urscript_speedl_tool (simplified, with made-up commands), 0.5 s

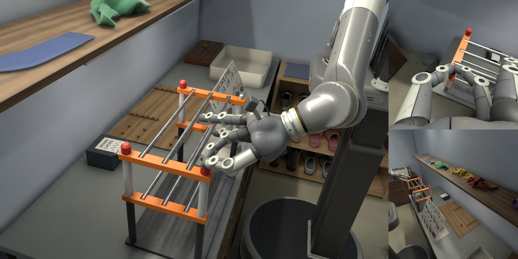R 59 444 573, -83 55 5, 0 -10 99, 0, tips 0 -10 175, 30 114 166, 0 8 178, -30 119 162. Base. Camera 820, 3 54 84, 100 -5 0

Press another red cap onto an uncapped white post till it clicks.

speedl(in_tool([-0.027, -0.003, 0.018, 0.00, -0.01, 0.00]), a=5)
rq_move(255)
set_thumb([0.000, 0.063, -0.046])
set_index([0.000, -0.006, 0.003])
set_middle([0.000, -0.087, -0.083])
set_ring([0.000, -0.017, 0.012])
set_base([0.000, 0.000, 0.000])
